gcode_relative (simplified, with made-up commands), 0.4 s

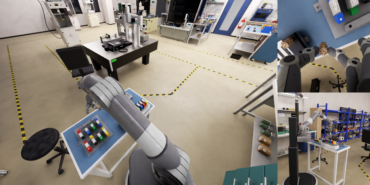R 563 439 114, 0 0 -100, -15 99 0, 19, tips 0 -23 175, 30 95 176, 0 19 178, -30 95 176. Base. Camera 20 146 810, 69 -10 -72, -14 -99 0

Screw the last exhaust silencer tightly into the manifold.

G91 G1 X20.2 Y-25.8 Z-1.0 A0.0 B0.1 C37.4 S4.0
